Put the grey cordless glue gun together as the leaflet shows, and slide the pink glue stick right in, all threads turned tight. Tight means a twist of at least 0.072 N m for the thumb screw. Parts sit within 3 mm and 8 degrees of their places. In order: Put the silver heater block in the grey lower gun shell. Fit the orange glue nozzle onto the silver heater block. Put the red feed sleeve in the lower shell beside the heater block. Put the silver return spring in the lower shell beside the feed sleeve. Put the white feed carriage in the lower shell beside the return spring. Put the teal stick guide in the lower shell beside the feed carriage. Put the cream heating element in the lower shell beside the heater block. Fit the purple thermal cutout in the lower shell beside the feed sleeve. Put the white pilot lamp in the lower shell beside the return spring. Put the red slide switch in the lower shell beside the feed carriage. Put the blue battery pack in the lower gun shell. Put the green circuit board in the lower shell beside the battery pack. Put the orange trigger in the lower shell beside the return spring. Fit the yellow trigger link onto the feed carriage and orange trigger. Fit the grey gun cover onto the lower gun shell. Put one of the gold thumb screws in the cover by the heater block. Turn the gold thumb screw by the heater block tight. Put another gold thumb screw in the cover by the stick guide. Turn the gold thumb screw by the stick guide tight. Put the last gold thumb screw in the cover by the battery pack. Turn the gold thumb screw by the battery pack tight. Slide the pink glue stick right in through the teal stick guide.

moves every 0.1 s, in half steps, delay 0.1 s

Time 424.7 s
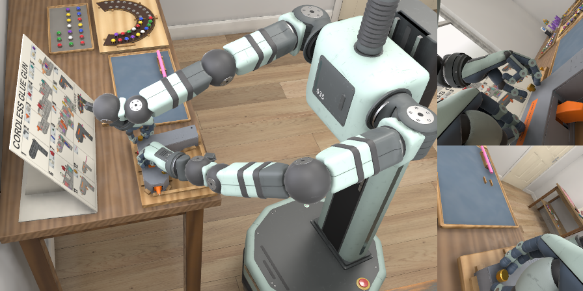C547 R458757496499600500569501572022t512523604i520557605m505557605r492534554e510703504 L467759474458585530569552450000t511460602i518459605m503458605r489458602e554697411

R502500500498456500500t500500501
R502500498500430500500
R502500500500410500500
R500500502502398500500
R500500506502396500500e522390504
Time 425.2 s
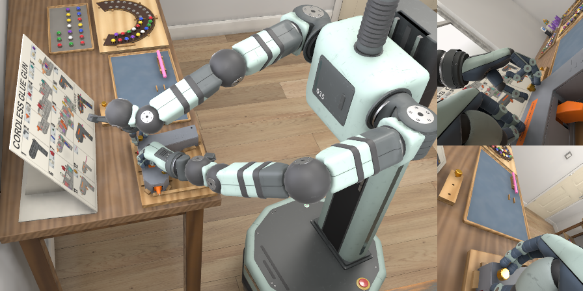C547 R458757495499600498531502595022t512523605i520557605m505557605r492534555e516695496 L467759474458585530569552450000t511460602i518459605m503458605r489458602e554697411

R500500504502396500500
R500500500500390502500
R500502498500384502500
R502502500500384500500
R502504502500386500500e514436544
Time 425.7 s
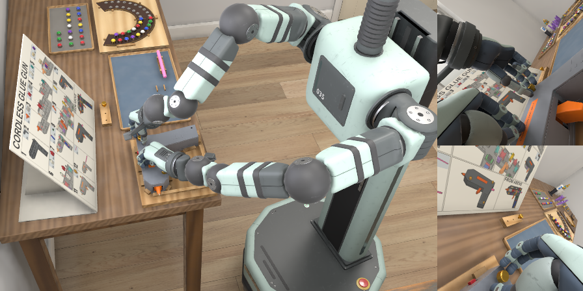C547 R459757496500600500438500579021t512523605i520557605m505557605r492534555e521666503 L467759474458585530569552450000t511459602i518459605m503458605r489458602e554697411

R500504502500384500500
R500502502500384500500
R498500502500384500500
R498500502500386500500
R498500502498386500500
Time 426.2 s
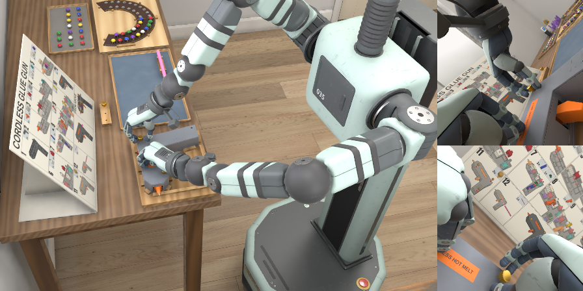C547 R459758496501600501401501486021t512523605i520557605m505557605r492534555e520653518 L467759474458585530569552450000t511459602i518459605m503458605r489458602e554697411

R496502502498384500500
R496502502500382500500
R496502502500382500500
R498500502500384500500
R498500502500384500500
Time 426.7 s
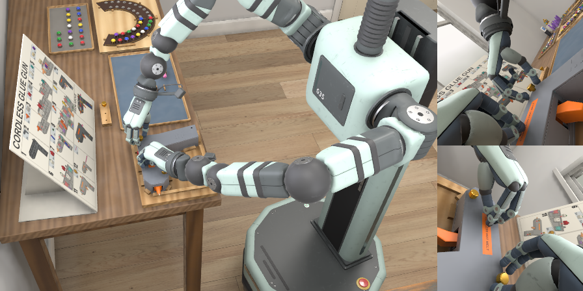C547 R459758495500600501462501408021t512523605i520557605m505557605r492534555e509659536 L467759474458586530569552450000t511460602i518459605m503458605r489458602e554697411

R500500500500382500500
R500500498500386500500
R500500500500392500500
R498500506500400502500t501503500i500499500m500499500e474622498
R496500510500416502500t500502500i500495500m500495500
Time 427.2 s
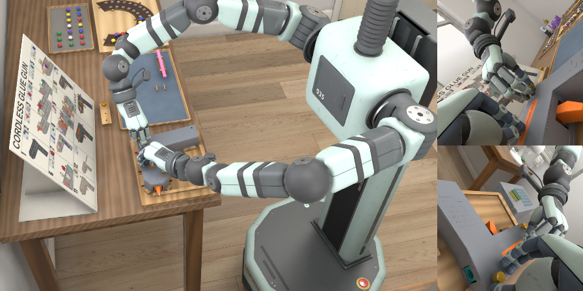C547 R459758495499600500560501420022t512522605i520557605m505557605r492534555e498685539 L467759474458586530569552450000t511460602i518459605m503458605r489458602e554697411

R500498504502436498500
R504500500502462498500i500495500m500495500
Ri500495500m500495500
R500498500500518500500i500495500m500495500
R500500500500546500500i500499500m500495500
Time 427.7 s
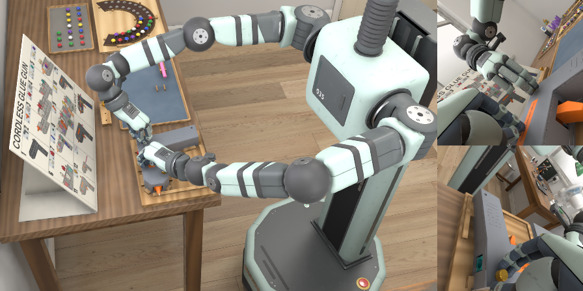C547 R459758496499600500590501457014t512524605i520551606m505550605r492534555e497700535 L467759474458585530569552450000t511460602i518459605m503458605r489458602e554697411

R502500498500570500500t500502500i500498500m500499500e502428532
R504500498500590500500t501506498i499496498m500498498
R502500498500604498500t501510497i499494498m500497498r500500498
R502500500500612498500t501513496i499494498m500496498
R500500500500616500500t502512497r500500498
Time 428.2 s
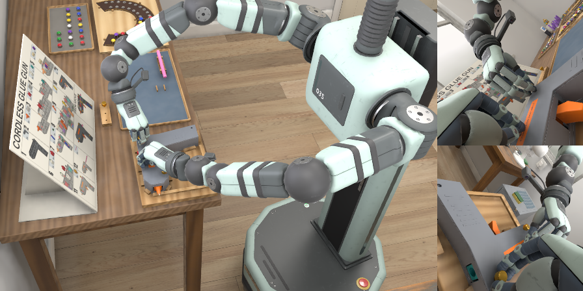C547 R459758495500600501546501411008t512526604i520548605m505547604r492534555e499680539 L467759474458586530569552450000t511460602i518459605m503458605r489458602e554697411

R502500500500616502500t503512497r500500498
R502500500500614500500t504511497r500500498
R504500498500616500500m499496498r500500498
R504500498500616500500r500500498
R504502496500616500500
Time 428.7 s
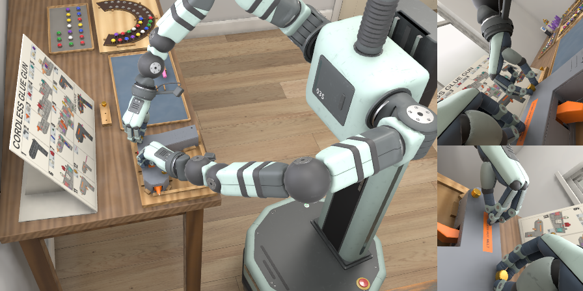C547 R459758496500600501447501416006t511528604i520548605m505547605r492534551e511657534 L467759474458586530569552449000t511460602i518459605m503458605r489458602e554697411

R504502496500616498500t504509498i499493498r500500498
R502500496500616500500
R502502494500616500500
R500502494500616500500t504508497i498492497r500501498
R500500494500616500500
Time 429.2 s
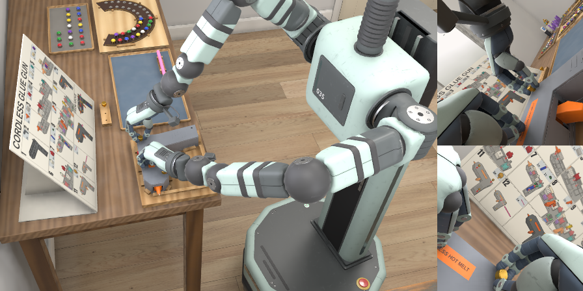C547 R459758497501600500400501503006t511529604i521548606m504546604r492534549e522654514 L467759474458585530569552450000t511460602i518459605m503458605r489458602e554697411

R500500494500618500500
R500500494500620500500
R498500496500620500500t504511497i498494498m500498499r499501500
R498498496498616500500
R500498496498610500500
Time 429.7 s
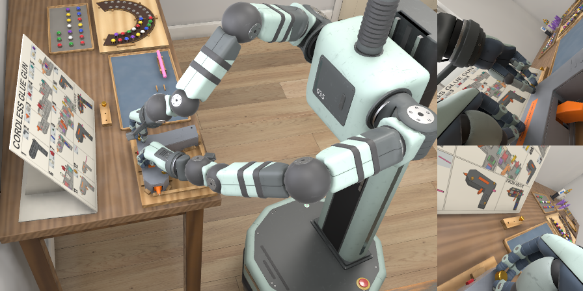C547 R459758497500600501452499588006t511527604i520547605m504545604r492535547e521670500 L467759474458585530569552450000t511459602i518459605m503458605r489458602e554697411

R498500494496606500500e484620478
R498500492496608500500
R500500494498606498500
R502502496498588498500t504508497m500494497e454570550
R502500500498560498500
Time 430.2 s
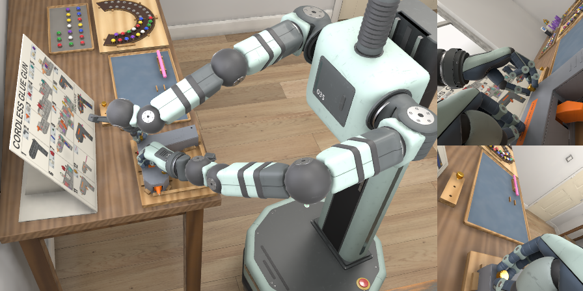C547 R458757496499600500545501589006t512530604i520549606m504549605r491536547e514699498 L467759474458585530569552450000t511459602i518459605m503458605r489458602e554697411

R502500500498530498500
hold
hold
R500500502500500500500t501507498i499492496
hold
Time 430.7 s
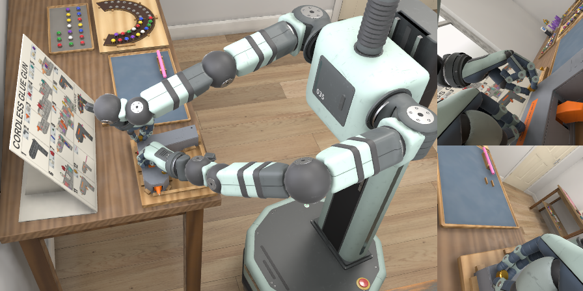C547 R458757496499600500568501574006t513529604i520548606m504548605r491536547e510704503 L467759474458585530569552450000t511460602i518459605m503458605r489458602e554697411

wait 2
Ri499494498
Rt501504499i499497499m500497499
Rt500499500i500501500m500501500
hold
Rt500499500
Rt500499500i500501500m500501500
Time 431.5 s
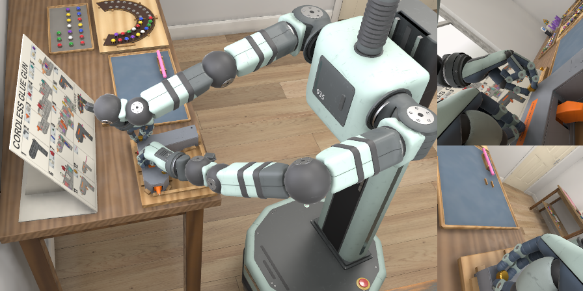C547 R458757496498600501568501574009t512528604i520549605m504549605r491536547e510703503 L467759474458585530569552450000t511460602i518459605m503458605r489458602e554697411

R502502500t500498500i500502500
Rt500495500i500505500m500505499r500500501
Rt500496500i500506500m501507499r500499504
Rr501498505
Rm501503501r501498506
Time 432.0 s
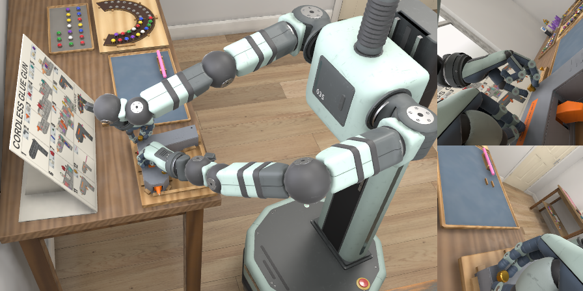C547 R458757496498600500568501574017t512524604i520553605m504554604r491536549e510704503 L467759474458585530569552450000t511460602i518459605m503458605r489458602e554697411

R502500500498484498500m501500501r500499504e508480490
R502500498498460498500r500500503
R502498496498430500500i500501500m500499500
R502500498500404502500
R502500500502388502500
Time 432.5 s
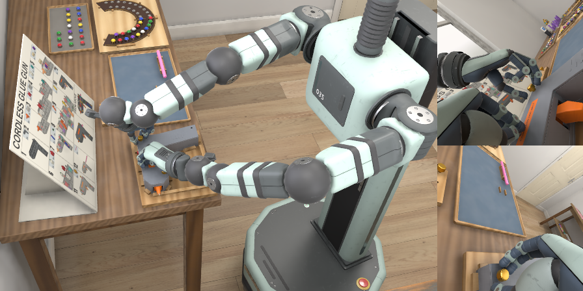C547 R458757495499600499546501589021t512523604i520556605m506557605r492534555e514696498 L467759474458585530569552450000t511460602i518459605m503458605r489458602e554697411

R502500502502384500500
R500502504502384500500 L502522500
R500504504500384500500e510408542
R500504502500384500500e496420560 L502524500
R500500502500384502500
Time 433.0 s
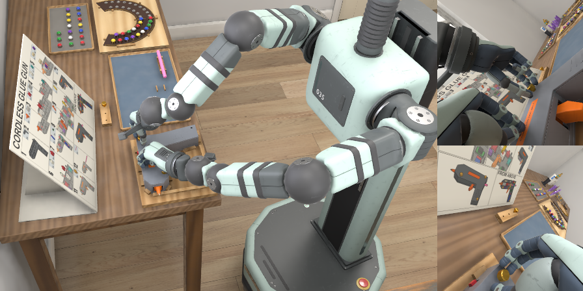C547 R459758496501600500447501585021t512523604i520556605m505556605r492534555e523669499 L467759474458585530569552450000t511459602i518459605m503458605r489458602e554697411

R500502502500382502500
R500502502500384500500
R498502502500384500500
R498500500500384500500
R498500502500382500500
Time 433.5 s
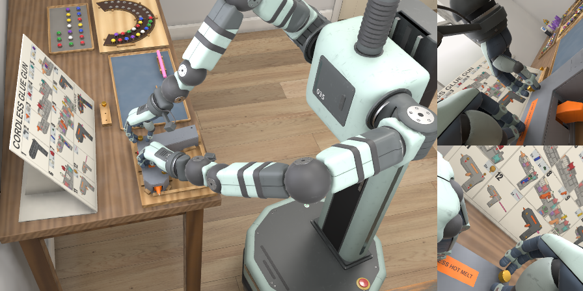C547 R459758496501600501400501497021t512523604i520556605m505556605r492534555e521654516 L467759474458585530569552450000t511459602i518459605m503458605r489458602e554697411

R496500502498384500500
R496502502498382500500
R496502502500384502500
R496502504500384502500
R498500502500384500500
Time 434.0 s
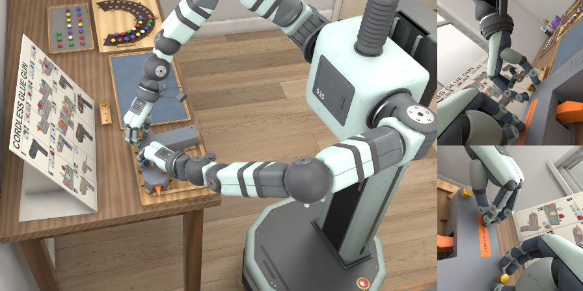C547 R459758495500600501453501412021t512523604i520556605m505556605r492534555e510658535 L467759474458585530569552450000t511460602i518459605m503458605r489458602e554697411

R498500502500384500500
R500500500500386500500
R500502500500390500500
R498502504502398500500e470626504 L502522498
R496500508502406502500t500499500i500499500m500498500
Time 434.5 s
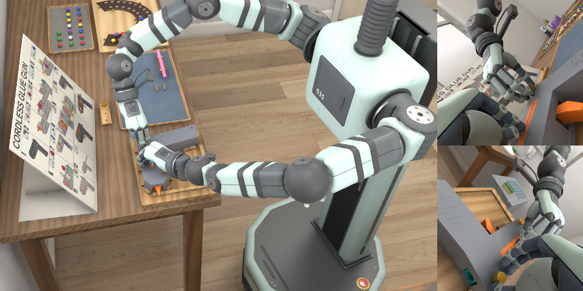C547 R459758495499600500551500414021t512522604i520556605m505556605r492534555e499682539 L467759474458585530569552450000t511460602i518459605m503458605r489458602e554697411

R500496506500422500500i500496500m500495500
R502498502502444500500
R502498500502470498500i500496500m500495500
R502498500500496500500i500496500m500495500
R502500500500526500500i500496500m500495500
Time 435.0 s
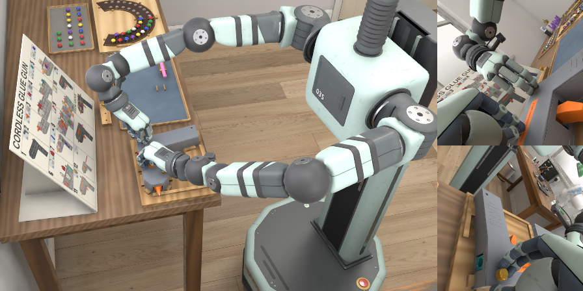C547 R458758496499600500591501459018t512522604i520552605m505551605r492534555e497701534 L467759474458586530569552449000t511460602i518459605m503458605r489458602e554697411

R500500500500552500500i500496500m500499500
R502502498500574500500t501503500i499499500m500499499
R504500496500590500500t501508499i499498499m500497498r500500498
R504500496500602498500t501511498i498496498m500495498
R502500500498608498500t501510497i499495498m500495498r500500497e538380486
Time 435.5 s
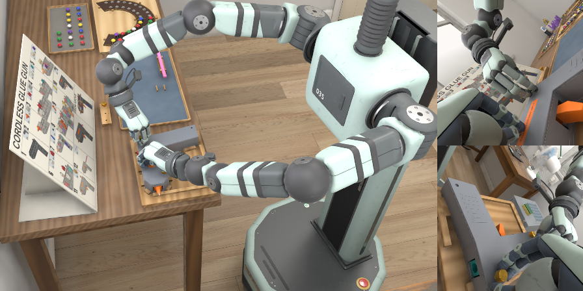C547 R459758495499600501562502421011t513524604i520549605m505547605r492534555e498687539 L467759474458586530569552449000t511460602i518459605m503458605r489458602e554697411

R502500500498612500500m500496499
R502500500500614500500t503509498r500500498
R504500500502616500500r500500498
R504500498500616498500t503509498i499496499m499496498r500500498
R506502496500616498500m499495498r500500498
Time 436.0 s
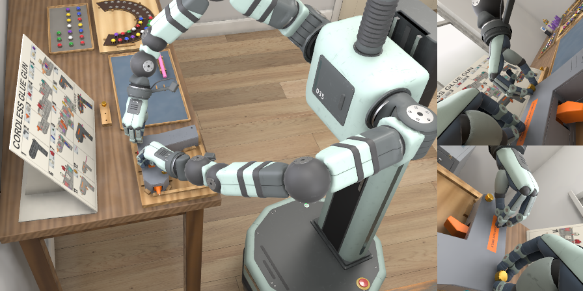C547 R459758496500600501466501406007t511527604i520547604m506545604r492534551e509661534 L467759474458586530569552449000t511460602i518459605m503458605r489458602e554697411

R506502496500614500500
R506502496502616500500t504508498r500501498
R504502494500616498500
R504502494500618498500
R504502494500616500500i499494498r500501499
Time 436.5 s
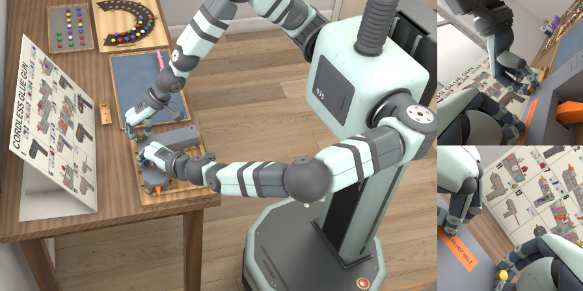C547 R459758497501600501402501482006t511528604i519548605m505545604r492535548e521653517 L467759474458586530569552449000t511460602i518459605m503458605r489458602e554697411

R502502494500618500500
R502502494500618500500
R500500494500620500500
R500500494500618500500
R500500494500616500500
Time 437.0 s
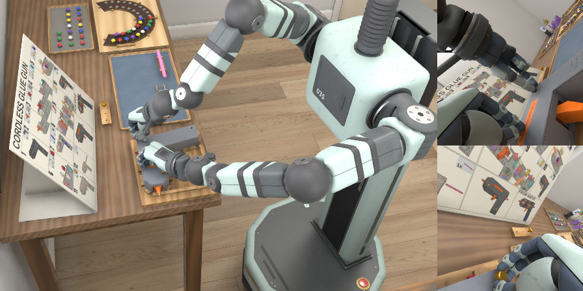C547 R459758497500600500435500576006t511527604i519547605m505544604r492536547e523665502 L467759474458586530569552450000t511460602i518459605m503458605r489458602e554697411

R500500496498610500500t504510497
R498500494496608500500e480620480
R498500492496612500500
R500500494498604500500
R500500496498582498500t504507498i499493498m500493497e456566548
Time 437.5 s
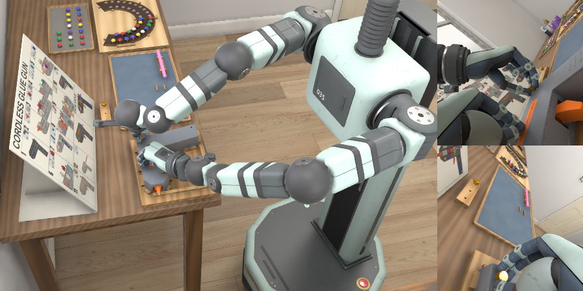C547 R458757496499600499529501596006t511528603i519548605m505546605r492536547e517694496 L467759474458585530569552450000t511459602i518459605m503457605r489458602e554697411

R500500498498554498500
R500500500500528498500i499491497m500492496
hold
hold
hold
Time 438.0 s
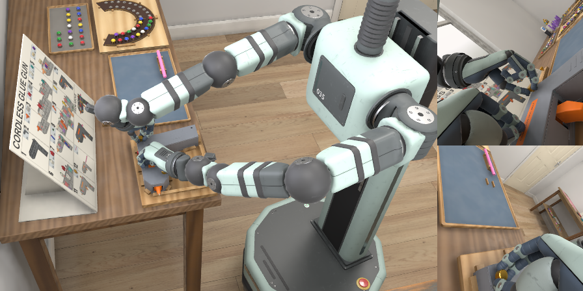C547 R459758495499600501566500575006t512529603i520548605m505546605r492536547e510704503 L467759474458585530569552450000t511459602i518459605m503458605r489458602e554697411

R500500502500500500500
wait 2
L502522500
Rt501505499i499495498m500495498
Rt500501500i500499500m500499500
Rt500499500i500501500m500501500
hold
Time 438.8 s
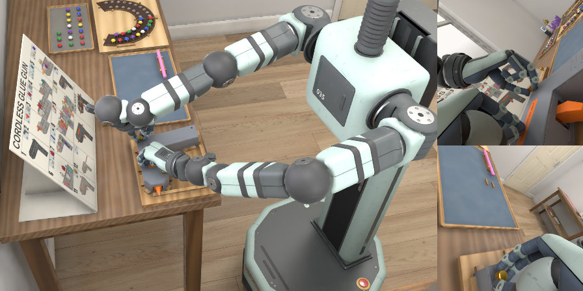C547 R459757496499600501566500575007t512527604i521548606m505546606r492536547e510703503 L467759474458585530569552450000t511460602i518459605m503458605r489458602e554697411

Rt501499500i500501500m500500499
Rt500499500m500500499
Rt500496500i500504500m500503499
Rt500495500i500507499m500508499r500499503
Ri499506500m501510500r500498505
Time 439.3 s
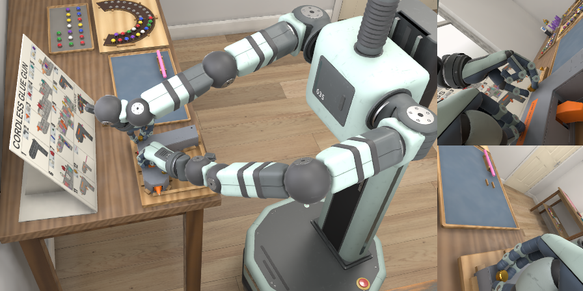C547 R458757496499600501566500575013t512525604i521552605m505550605r492536548e510703503 L467759474458585530569552450000t511460602i518459605m503458605r489458602e554697411

Rt501498501r500498505
R502502500498492498500m500502500r500499505
R502502498496470500500m500499500e516462478
R502500496498444500500t500501500
R502500498500414500500
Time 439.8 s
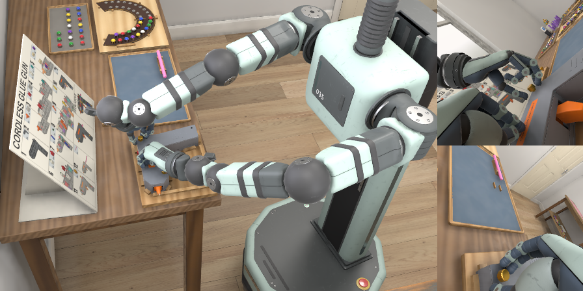C547 R458758495499600499555501583023t513522605i520557606m505557605r492534555e512700501 L467759474458586530569552449000t511460602i518459605m503458605r489458602e554697411

R500500500500396500500
R502500502502386500500
R502502504502384502500
R502504504500386500500e516406532
R500502504500386500500e498418554
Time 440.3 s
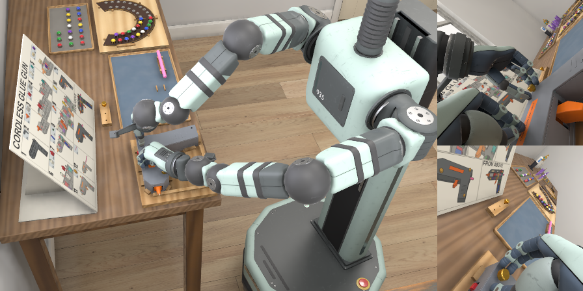C547 R459758495500600500464500593022t513522604i520557606m505557605r492534555e523675495 L467759474458585530569552450000t511460602i518459605m503458605r489458602e554697411

R498502502500384500500
R498502502500384502500 L502524500
R500502502500386502500
R502502502500386500500
R500502502500386500500 L502522500
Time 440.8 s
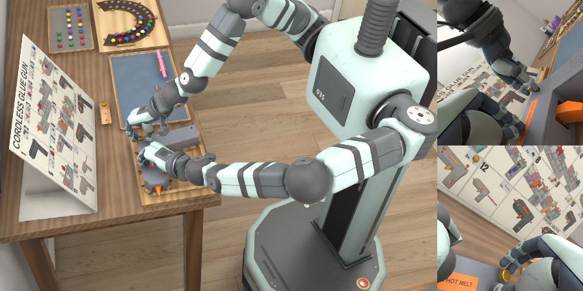C547 R459758495501600501401501516021t513523604i520557606m505557605r492534555e524657509 L467759474458585530569552450000t511459602i518459605m503458605r489458602e554697411

R498502502500386500500t500499500
R496502502500386500500 L502524500
R496502504500386500500
R496502504498384500500
R496502504500384500500
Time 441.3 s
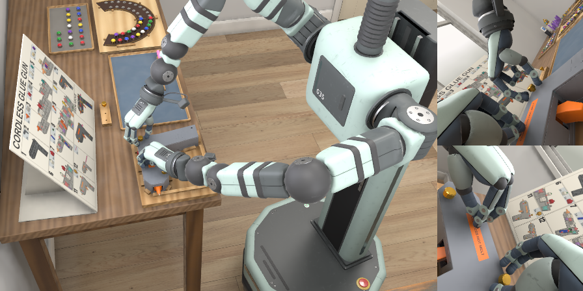C547 R460758495500600501434501425022t513522604i520557606m505557605r492534555e514655529 L467759474458585530569552450000t511460602i518459605m503458605r489458602e554697411

R496502504500384500500
R496500502500384500500
R498500500500384500500
R500500500500392500500
R500502504500414500500 L502522498
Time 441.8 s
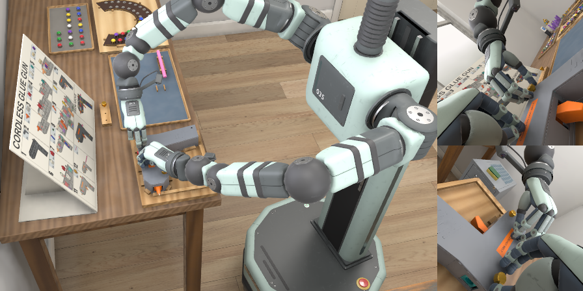C547 R459758495499600501532501405022t513522604i520557606m505557605r492534555e502673538 L467759474458585530569552450000t511460602i518459605m503458605r489458602e554697411

R498500506500442500500
R498500504500472500500
hold
hold
R502500500500500500500
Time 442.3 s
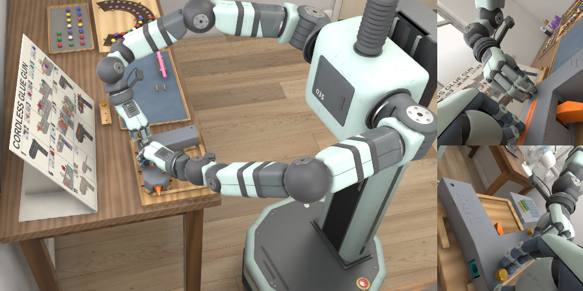C547 R459758496499600500564501423022t513522604i520557606m505557605r492534555e497689540 L467759474458586530569552449000t511460602i518459605m503458605r489458602e554697411

hold
Rt500502500i500497500m500498500
R502498500502500500500t500505500i500494500m500496500
Ri500494500m500496500
R502500500502500500500t500504500i500494499m500496500
Rt500504500i500494499m500495500
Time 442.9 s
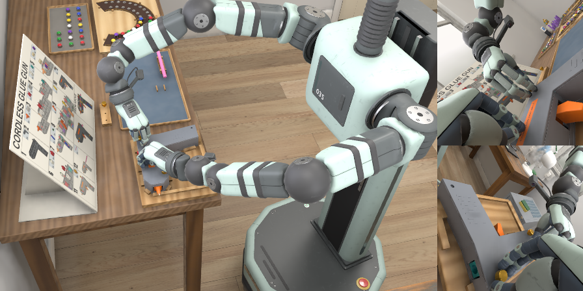C547 R459758496499600501564501423013t513526604i520551606m505553605r492534555e497689540 L467759474458586530569552449000t511460602i518459605m503458605r489458602e554697411

R500500500t500504500i500494500
R500500500500506500500t500499500i500501500m500495500
R500500500500520500500i500501500m500495500
R502500500500540500500t500504499i499496499m500499500
R502500500500562500500t501514496i498490497m500496497r500500499
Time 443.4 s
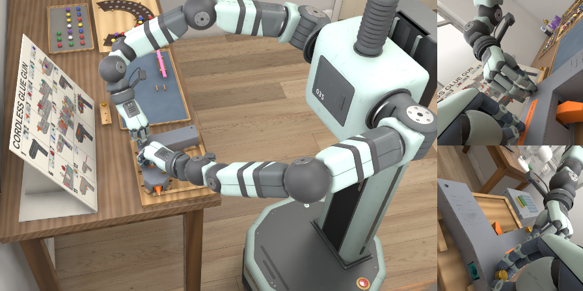C547 R459758496499600501556502417010t513526605i520550606m505548606r492534555e498686539 L467759474458586530569552449000t511460602i518459605m503458605r489458602e554697411

R500500500500578500500t502518494i498489496m499494496r500500497
R500500502500584500500t503520493i498490496m499492495e534418492
R500498500500584502500
R500498500500586502500i498490496r500500498
R500498500500584500500t504520492i498489496m500492496r500500498
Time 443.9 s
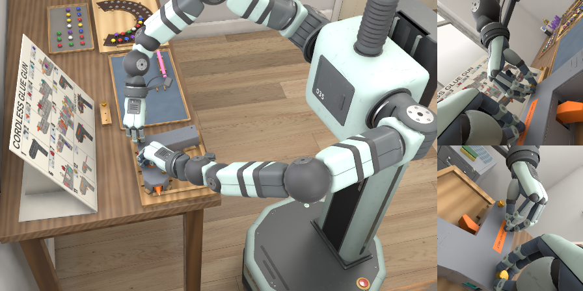C547 R459758496500600502489502401005t511529604i520547605m505547604r492534552e505666536 L467759474458586530569552449000t511460602i518459605m503458605r489458602e554697411

R500498500498586500500r500500498
R500498498500584502500t505518493r500500498
R502498498500584502500t506520492i496487495m500491496r500500498
R500498496500584500500t506523490i495486494m500490495r500501498
R500500496500584500500t506524488i495485493m499489494
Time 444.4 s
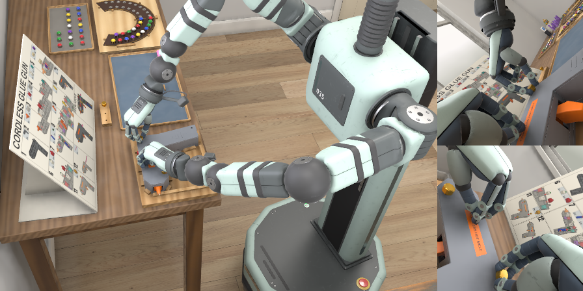C547 R459758497500600501422501437004t511531604i522547606m505547605r492534549e514654529 L467759474458586530569552449000t511460602i518459605m503458605r489458602e554697411

R500500496500584500500
R500500498500586500500t507525489m499490495r500501499
R498500498500586500500t507524489
R498500498500586500500
R498500498500588500500
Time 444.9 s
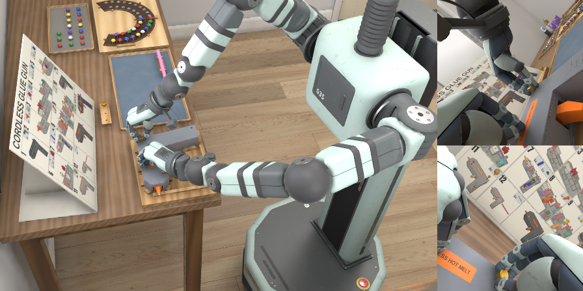C547 R459758496501600501400501508003t511531604i521546606m504546604r492535547e523654513 L467759474458586530569552449000t511460602i518459605m503458605r489458602e554697411

R498500498500586500500e494538466
R498500498498586500500
R498500498498586500500
R498500498500588500500t508525489i495484493m501492496r500501500
R496500500500586500500
